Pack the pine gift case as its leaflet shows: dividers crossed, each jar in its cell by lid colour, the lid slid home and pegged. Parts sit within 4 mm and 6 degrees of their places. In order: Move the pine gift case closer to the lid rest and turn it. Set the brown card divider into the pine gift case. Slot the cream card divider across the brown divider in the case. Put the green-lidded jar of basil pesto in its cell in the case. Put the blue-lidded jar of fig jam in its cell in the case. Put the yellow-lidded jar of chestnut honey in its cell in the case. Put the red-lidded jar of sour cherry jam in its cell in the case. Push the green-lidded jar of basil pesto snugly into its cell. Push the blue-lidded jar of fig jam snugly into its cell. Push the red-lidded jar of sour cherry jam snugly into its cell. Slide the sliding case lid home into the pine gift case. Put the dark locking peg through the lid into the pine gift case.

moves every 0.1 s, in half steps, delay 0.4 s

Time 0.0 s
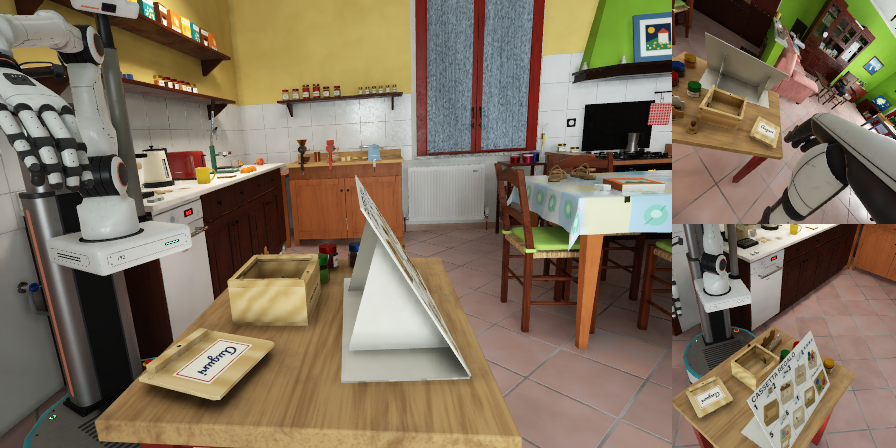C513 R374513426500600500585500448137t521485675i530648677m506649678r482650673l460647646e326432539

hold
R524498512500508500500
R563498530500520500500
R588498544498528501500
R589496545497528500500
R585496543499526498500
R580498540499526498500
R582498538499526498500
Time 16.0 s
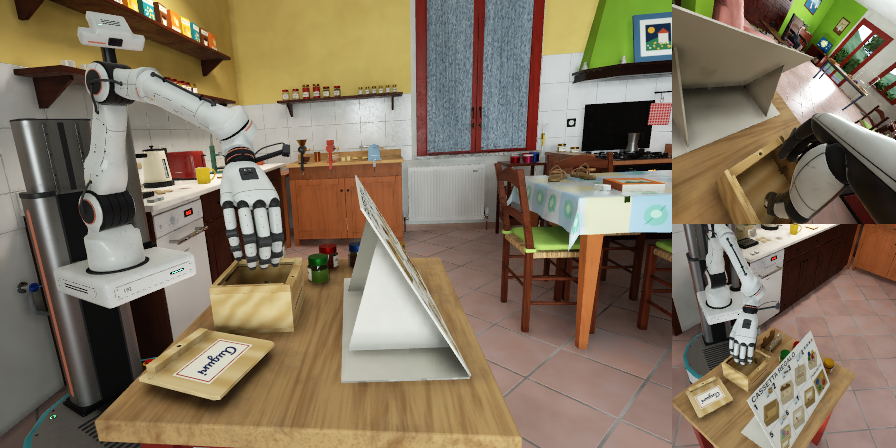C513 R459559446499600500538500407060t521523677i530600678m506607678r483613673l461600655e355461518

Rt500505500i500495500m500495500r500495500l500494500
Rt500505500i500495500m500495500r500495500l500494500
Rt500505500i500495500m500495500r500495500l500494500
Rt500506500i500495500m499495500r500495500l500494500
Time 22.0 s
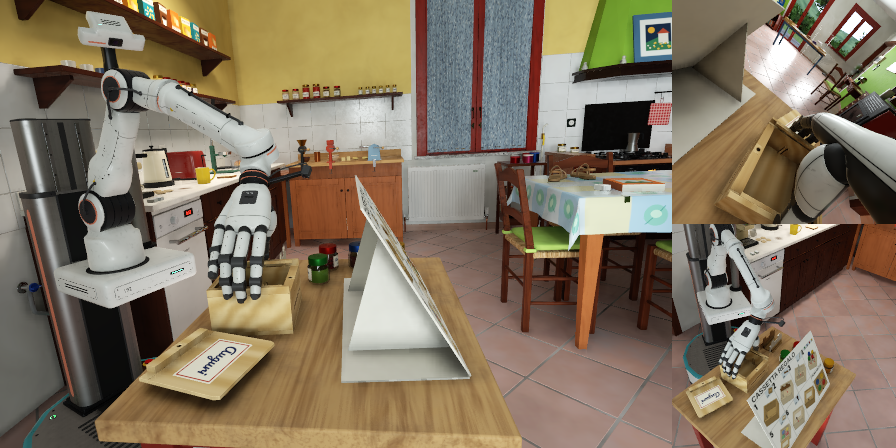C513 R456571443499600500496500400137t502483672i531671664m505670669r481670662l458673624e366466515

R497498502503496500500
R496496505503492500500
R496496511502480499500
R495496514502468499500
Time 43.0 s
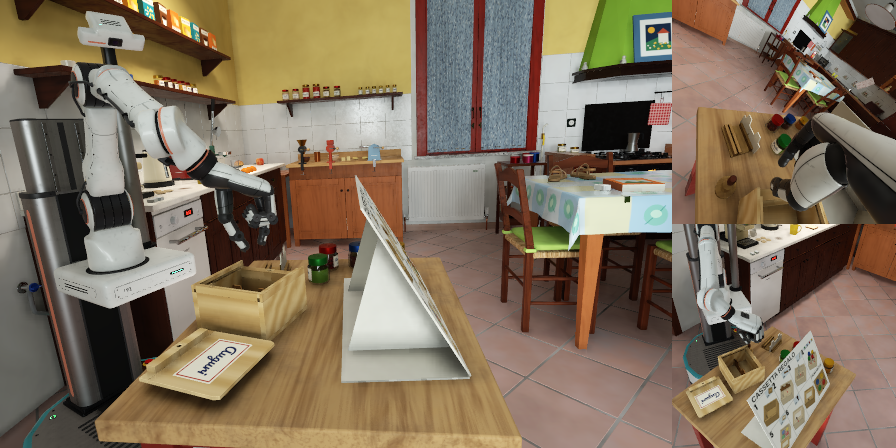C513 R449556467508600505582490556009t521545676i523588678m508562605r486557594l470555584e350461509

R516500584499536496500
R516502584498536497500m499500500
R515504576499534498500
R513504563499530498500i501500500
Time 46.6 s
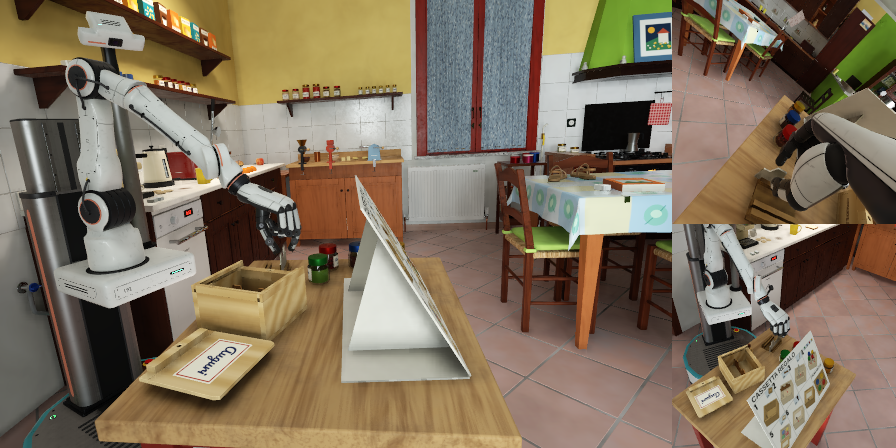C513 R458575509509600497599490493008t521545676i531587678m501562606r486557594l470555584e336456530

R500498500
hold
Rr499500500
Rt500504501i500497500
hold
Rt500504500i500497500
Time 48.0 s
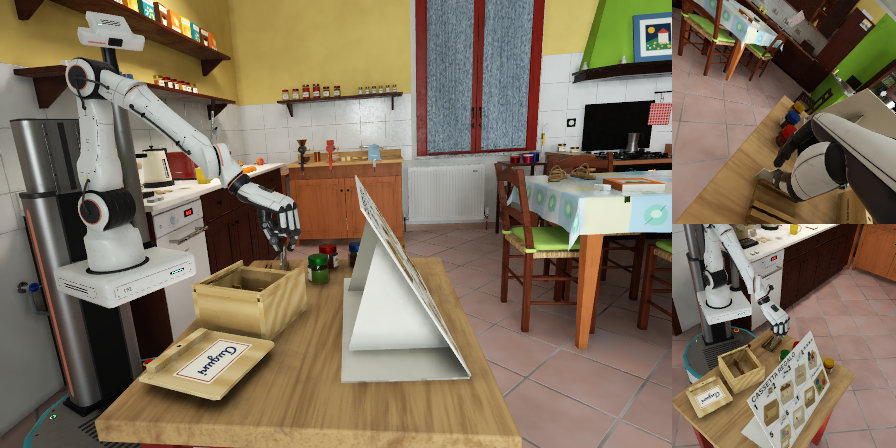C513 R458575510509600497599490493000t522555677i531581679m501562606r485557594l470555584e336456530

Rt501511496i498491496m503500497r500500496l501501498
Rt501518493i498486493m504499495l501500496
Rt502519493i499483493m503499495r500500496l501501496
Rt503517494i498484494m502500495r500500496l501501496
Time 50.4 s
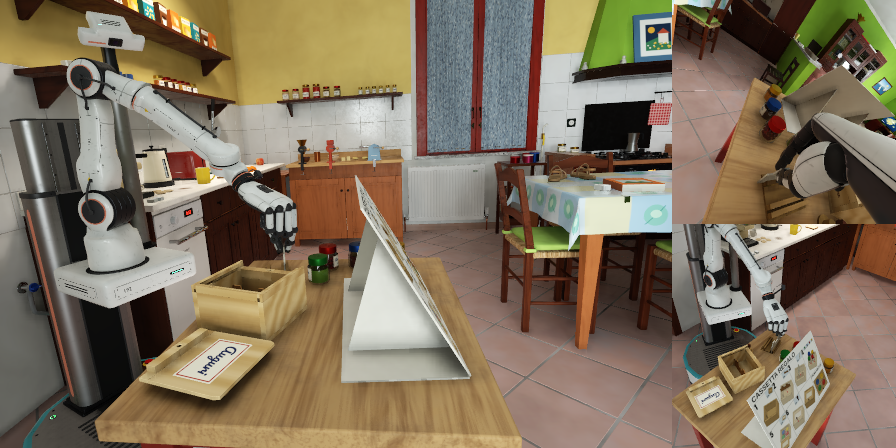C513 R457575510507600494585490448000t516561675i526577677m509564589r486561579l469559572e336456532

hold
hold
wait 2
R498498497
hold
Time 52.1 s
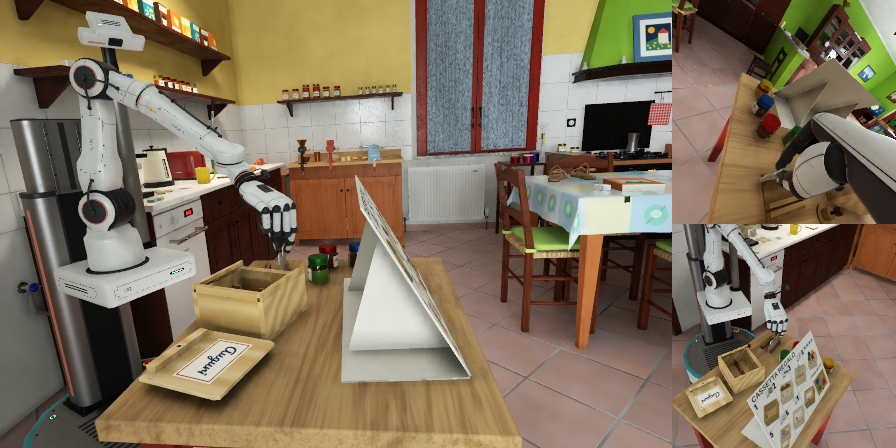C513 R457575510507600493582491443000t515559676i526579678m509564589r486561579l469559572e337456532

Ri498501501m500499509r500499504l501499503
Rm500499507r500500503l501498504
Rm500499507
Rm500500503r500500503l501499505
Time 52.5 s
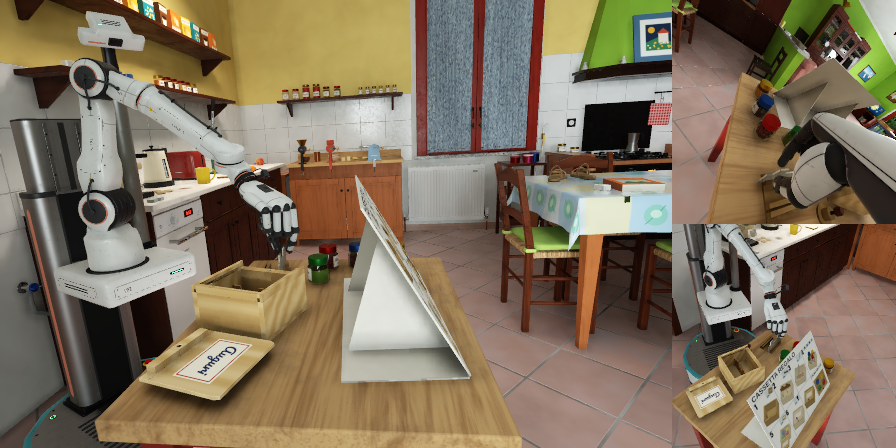C513 R457575510507600493582491443009t519546676i524590678m509563597r486558587l469557579e337456532

Rm500500502r500500503
Rr500500503
R500500500500494500500
R500500500500480500500r500499502
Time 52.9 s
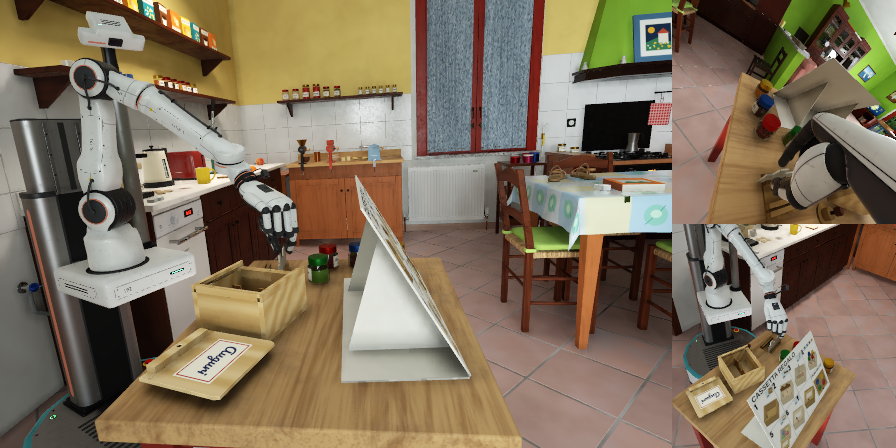C513 R457575510507600493582491443009t521545677i522588679m509562604r486558590l470555583e337456532

R499500498501470502500
R499498496503468500500
R499498496503470500500
R500498497503476500500
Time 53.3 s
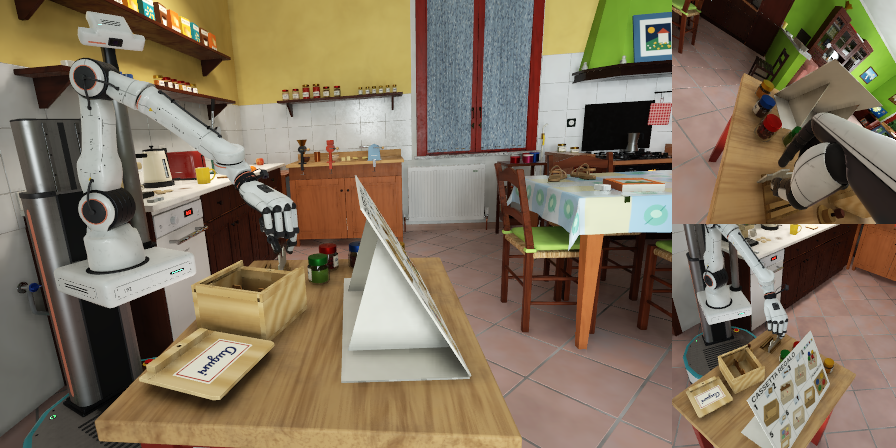C513 R457575510507600494585491449008t521545677i522588679m509561605r486558593l470555584e337456532

R500496497502482499500
R500498497500484500500
R499498498500486500500
R499500498501486502500
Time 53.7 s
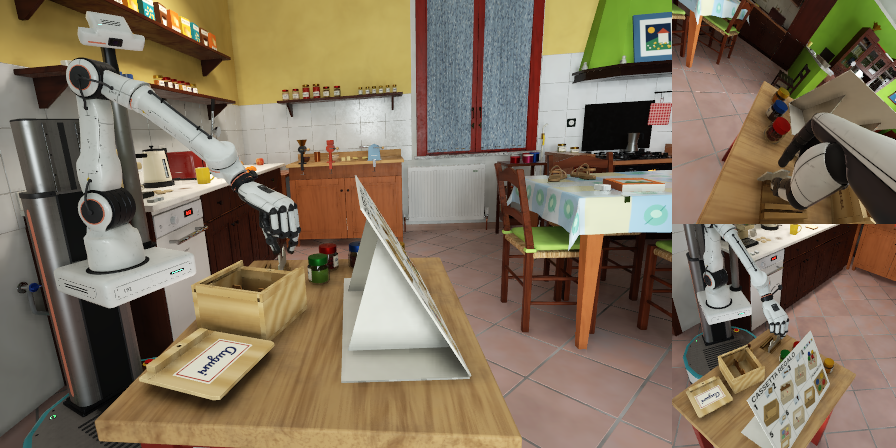C513 R458575510507600496595493468008t521545677i522588679m509561605r486557594l470555584e336456531

R500498497503486500500
R500500497502484499500
R499498498500484500500
R500498500500486500500
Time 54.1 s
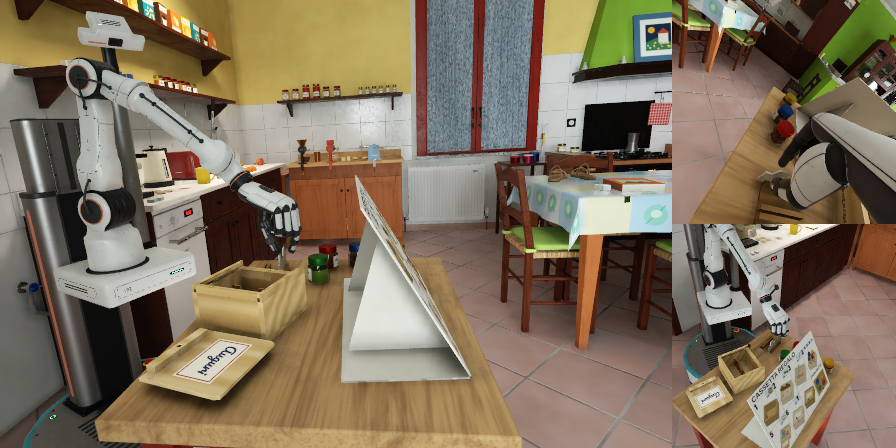C513 R458575509506600497598493479008t521545677i522588679m509561605r486557594l470555584e336456530

hold
hold
hold
Rt501504500i500494500
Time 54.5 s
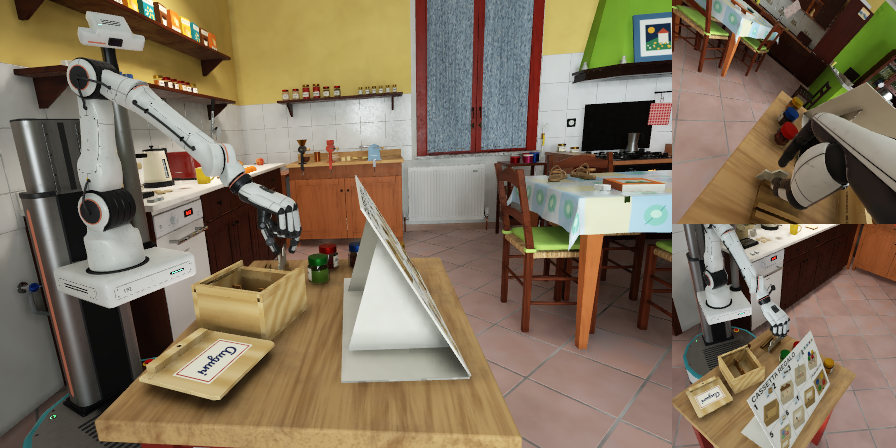C513 R458575509507600498599493490008t521545677i522588679m509561605r486557594l470555584e337456530

Rt500505500i500493500
Rt500505500i500493500
Rt500505500i501493500
Rt500505500i501493500
Rt500505500i501493499
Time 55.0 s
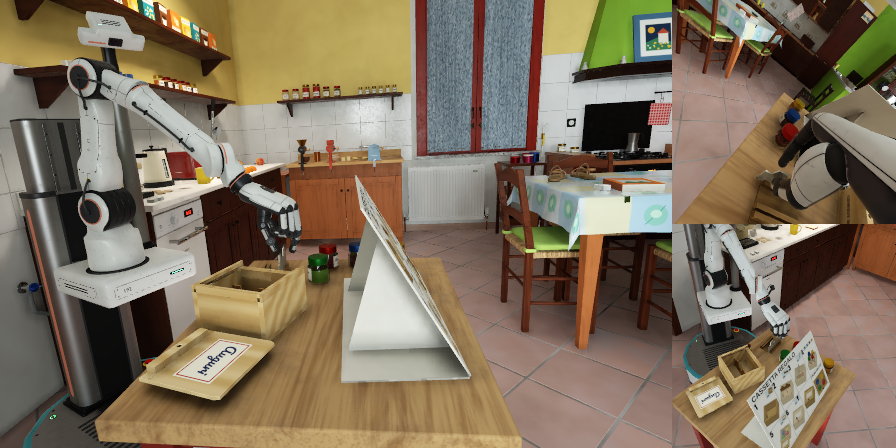C513 R458575509507600498599493491005t521547677i522585679m509561605r486557594l470555584e337456529

Rt500505500
Rt500502499i500496499
Rt501509497i502490497m500500498r500501498l500501498
Rt502515494i503482493m500500495r500500496l501500496
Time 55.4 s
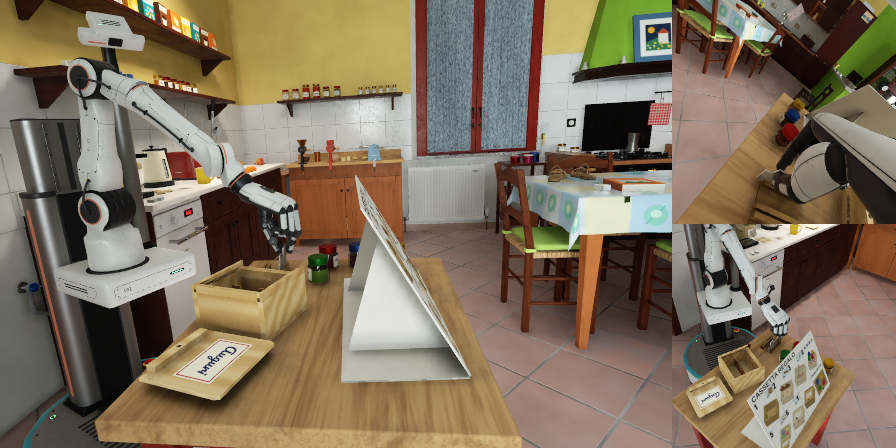C513 R458575509507600498599493491000t521554677i523577679m509561605r486557594l470555584e337456529

Rt502519493i503480492r500500496l501501496
R499492498m500500495r500500496l501501496
R499478498m500500496r500500496l501501496
R499456498m500500496r500500496
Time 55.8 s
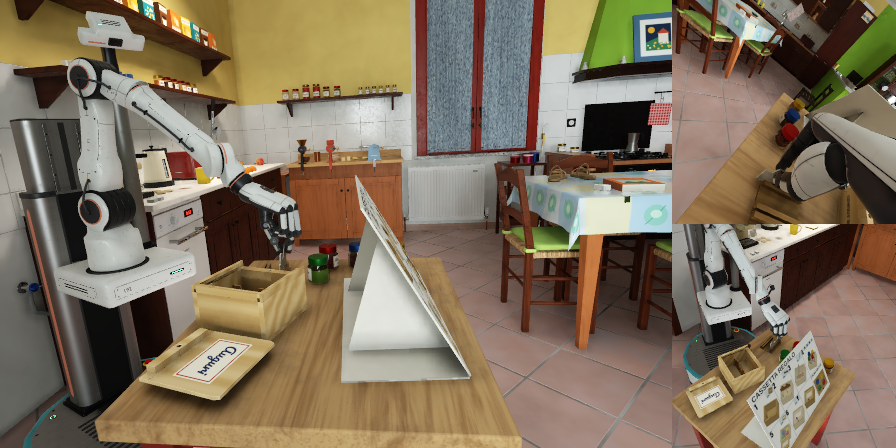C513 R458575509507600498599493491000t521555677i524574679m509562604r486557593l470556583e337456529

R497428500m500500496r499501496l500501497
R497412492500502500500m500500496r499501496l500501497
R495416474500510500500m500500496r500501496l500501497
R489432453500520500500m500501496r500501496l500501497
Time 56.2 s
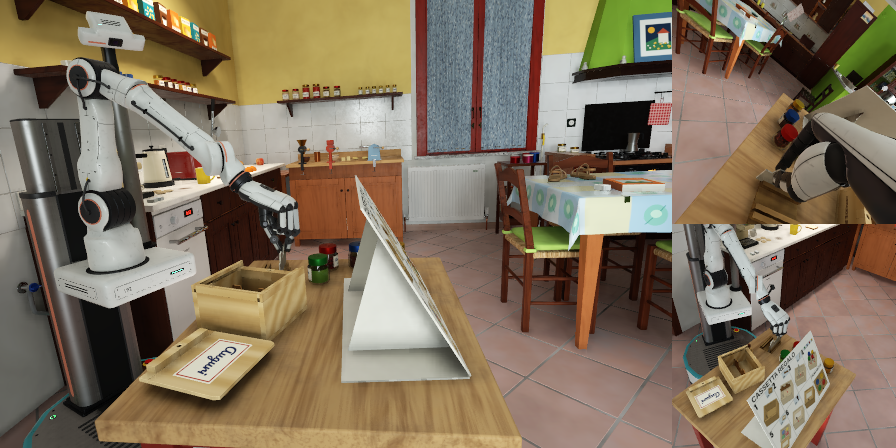C513 R459572509507600498599493491000t521556676i523574678m509562597r486557587l470556578e335456530

R486454435500530500500
R485464421500534500500m500502498r499502498l500501498
R487472407498534501500
R492478396497534500500
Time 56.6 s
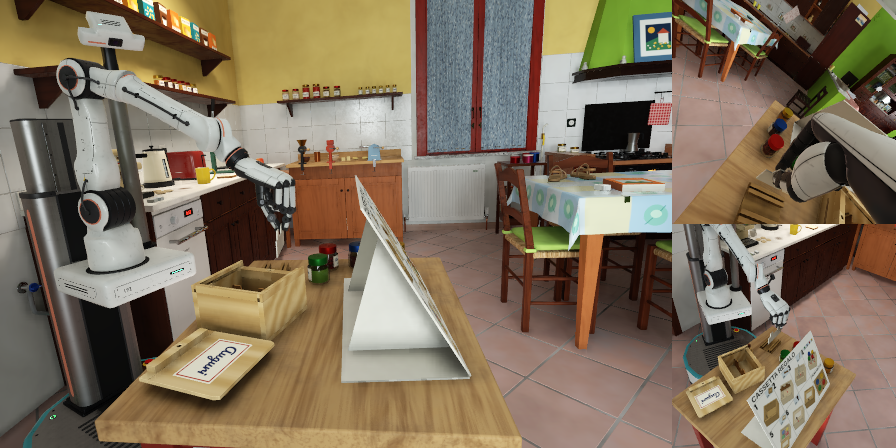C513 R458555505508600498599492486000t521556676i523574678m509562592r486558582l470558574e326455532

R495486394497532500500m500500499r500502499
R498490391497528500500
R499494393496526501500
R500496390496524501500
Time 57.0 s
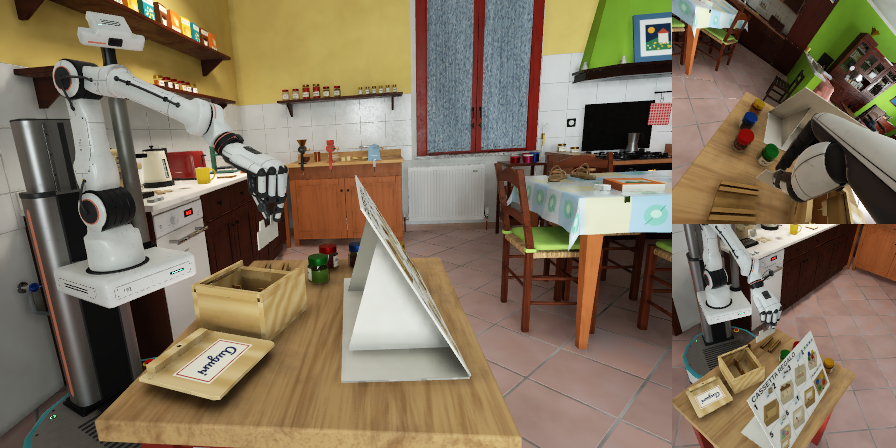C513 R455547487507600497592492462000t521556676i523574678m509564590r486560580l469559572e327455532

R502496393494524499500
R502504396496524498500
R500520420497518500500
R499530443496512501500
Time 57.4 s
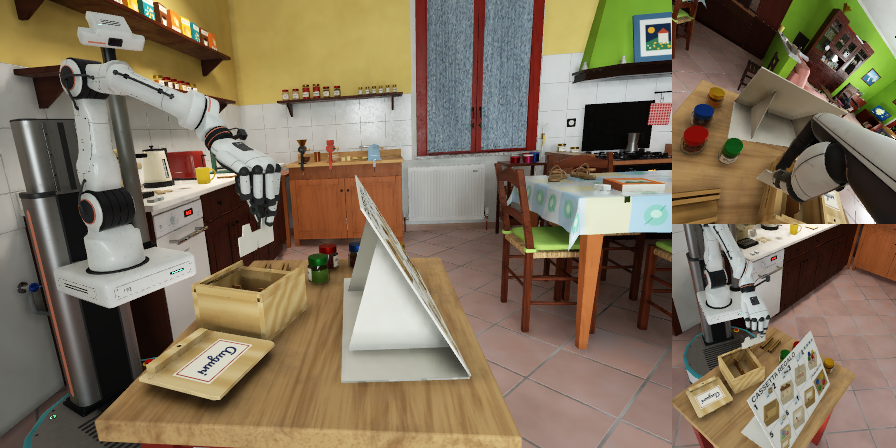C513 R456546465507600495582492444000t521556676i523574678m509564589r486561579l469559572e335456528

R499522473
R498506491
R497500500
hold
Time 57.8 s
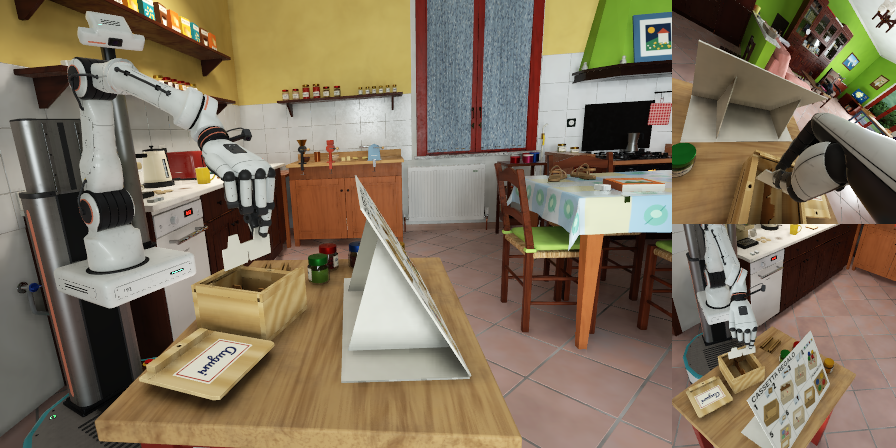C513 R456548445506600494573492433000t521556676i523574678m509564589r486561579l469559572e343457522

hold
R499518506498502497500
R500536510496504495500
R497546510498494497500
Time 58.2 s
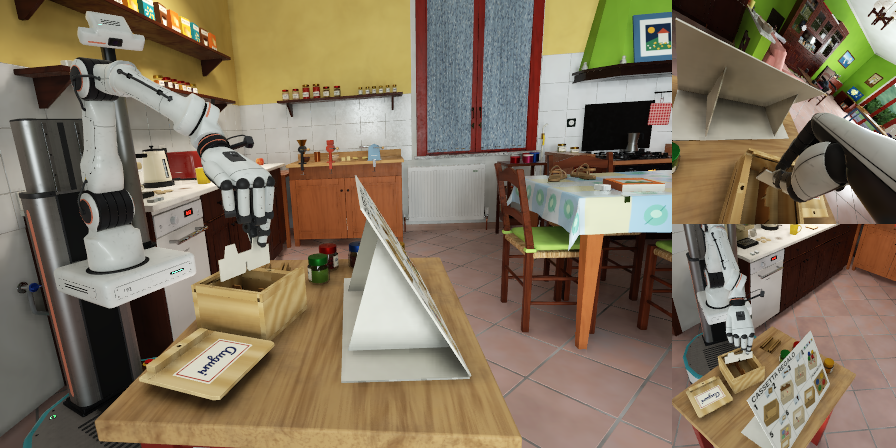C513 R456550443506600492572490432000t521556676i523574678m509564589r486561579l469559572e343457521

R493538508499484498500
R491530504500478500500
R491520504500478500500
R491516502502478499500
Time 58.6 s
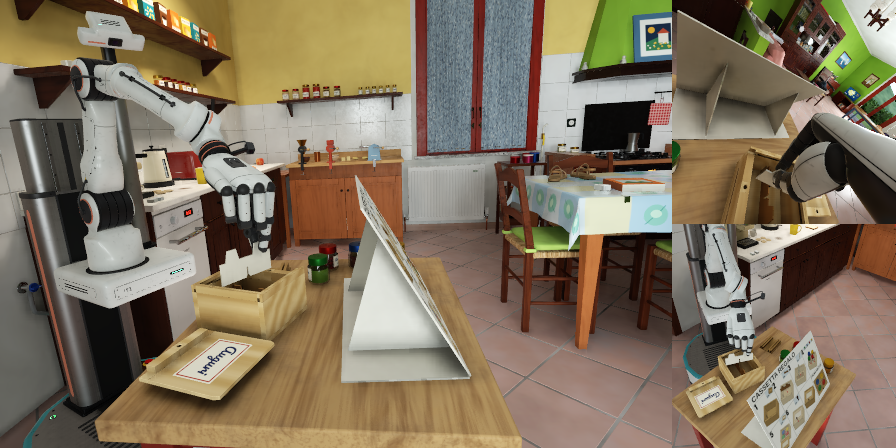C513 R457555444508599490572488431000t521556676i523574678m509564589r486561579l469559572e344458521

R494518502502482499500
R496522501502488499500
R496526501
R497526500
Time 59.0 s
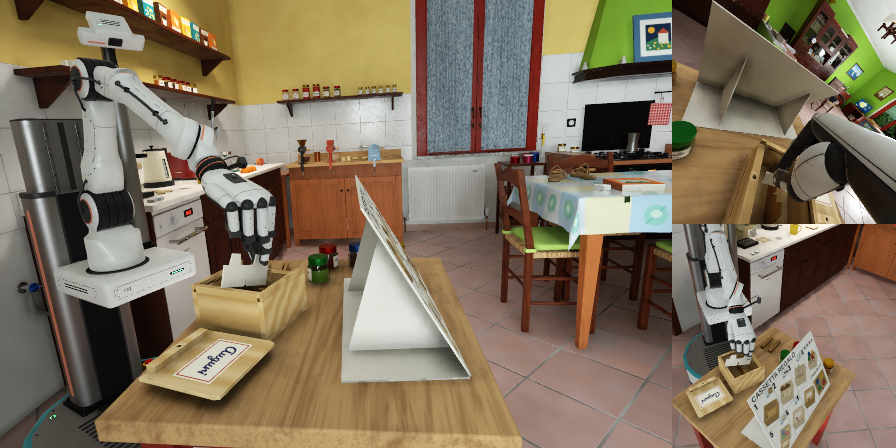C513 R455561445508599491581488443000t521556676i523574678m509564589r486561579l469559572e344458520

R498528501
R498528501t504518494
R498528501
R497528500
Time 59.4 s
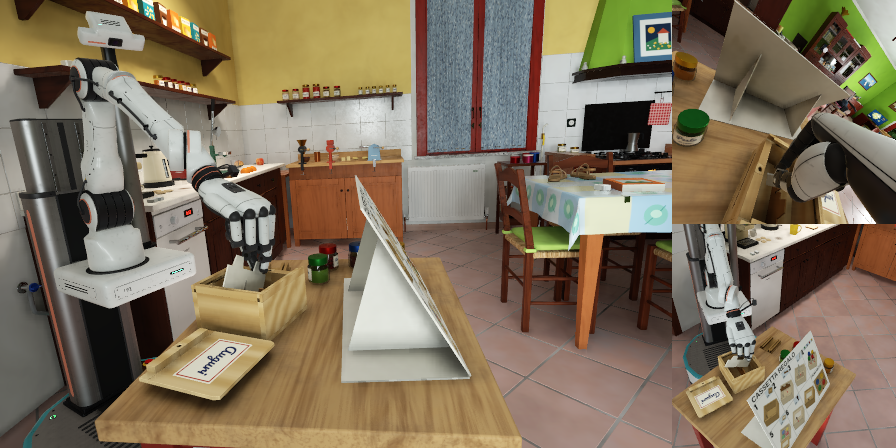C513 R455567445509599492585488449000t520556676i523574678m509564589r486561579l469559572e346458518

R497526502
hold
R501512504
hold
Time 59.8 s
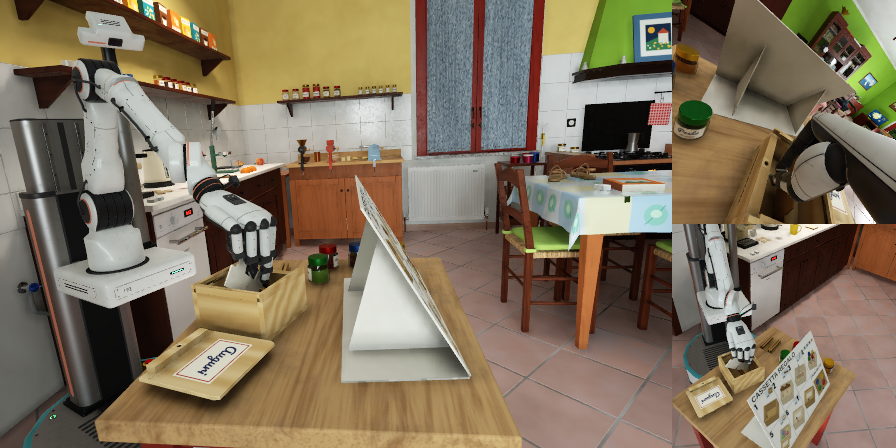C513 R455572445509599491586487450000t520555676i523574678m509564589r486561578l469559571e348459516

hold
R498502504507500500500
R498490504504500499500
R500480503503498500500t504518494i503481493
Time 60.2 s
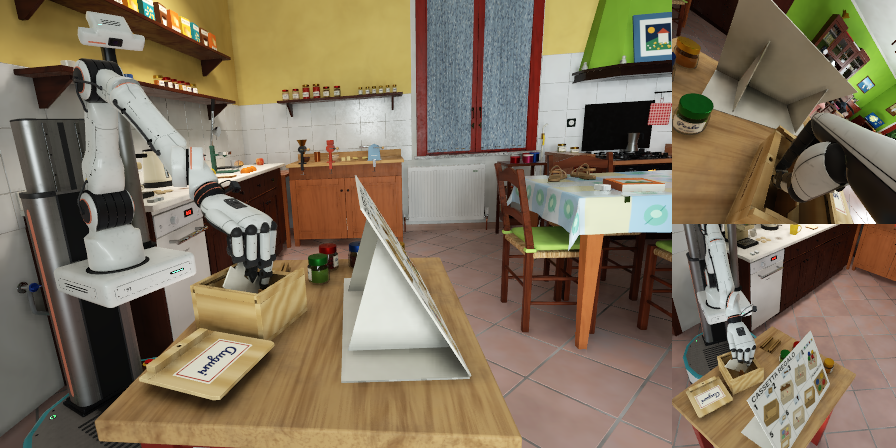C513 R455573444509599489585486450000t519555676i524573678m509564589r486562578l469559571e348459516

R504470502503500498500
R503466500
R500468500
R499462498510502497500
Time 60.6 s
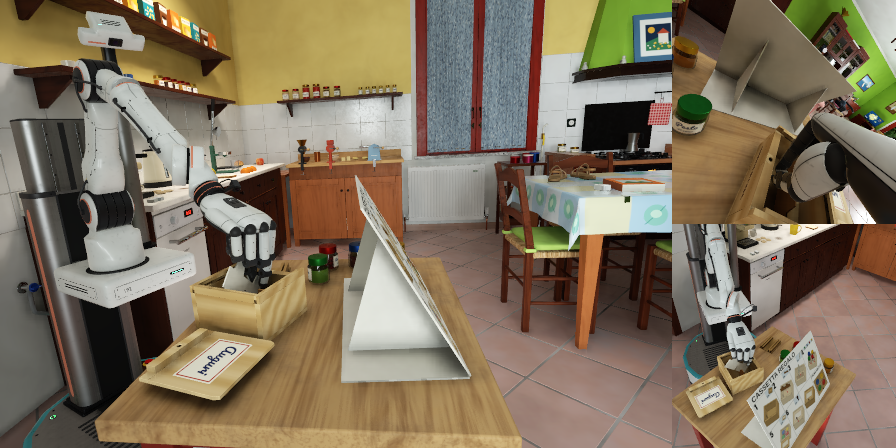C513 R454572444508599488586487450000t519555676i524573678m509564589r486561579l469559572e347459517

R499456498521502494500
R499456498530502493500
R498462497534502489500
R496472495536502488500
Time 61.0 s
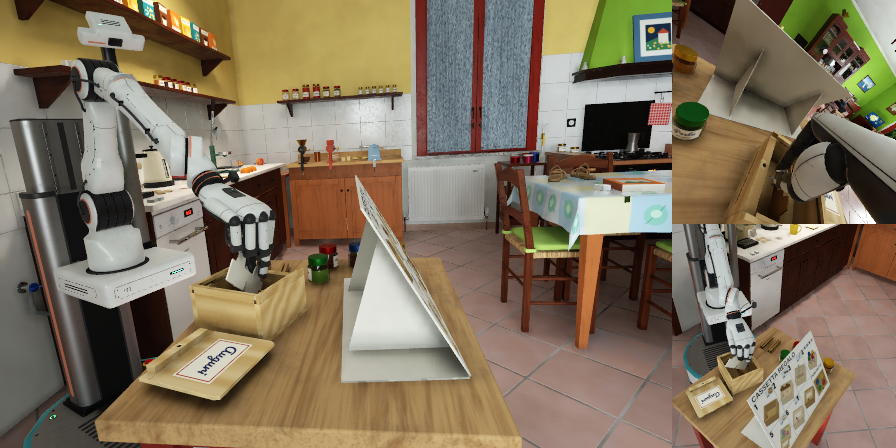C513 R454566444509599490586487450000t519555676i524573678m509564589r486561579l469559572e345458518

R495480496535502486500
R493488498535502486500
R492490496536502485500
R493496498535502486500
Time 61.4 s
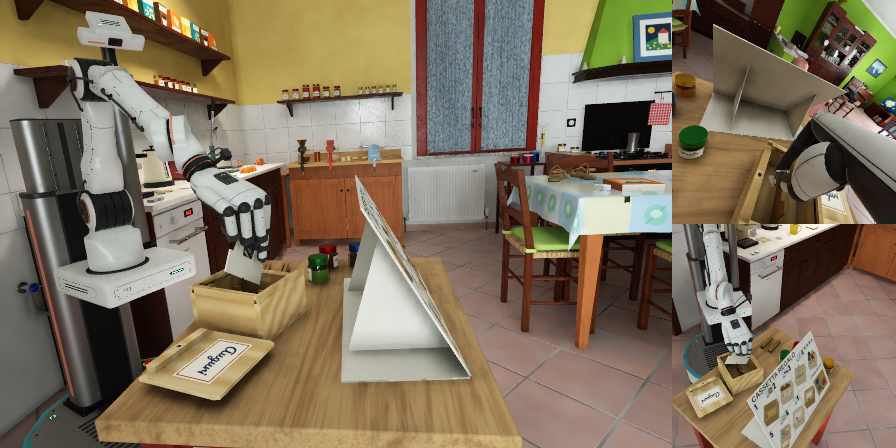C513 R455557445515598512584493446000t519555676i524573678m509564589r486561579l469559572e345459515

R493500498535502486500
R492506499535500486500
R492508496533500487500
R494506499521500492500
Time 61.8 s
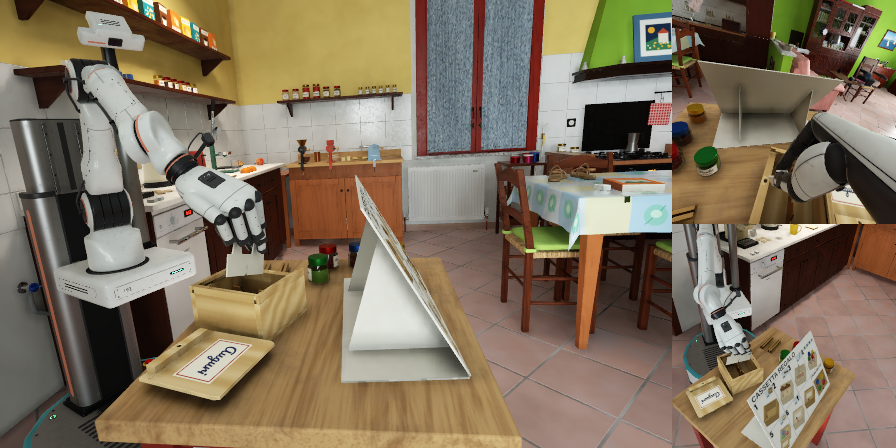C513 R455554445525590536583499444000t519555676i524573678m509564589r486561579l469559572e346460509

hold
hold
R498498501
R498500501500502503500
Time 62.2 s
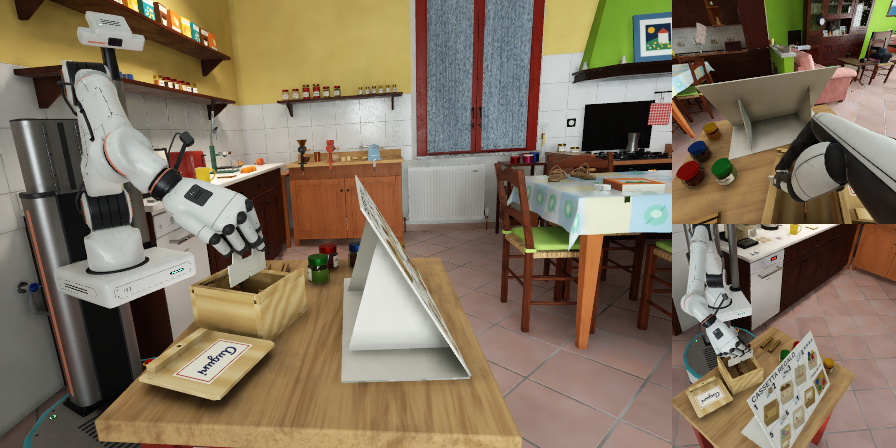C513 R454555446532577556583505445000t519555676i524573678m509564589r486561579l469559572e349464501

R498504501496510505500
R497506502493518508500
R498504504489514508500
R499502506486504508500
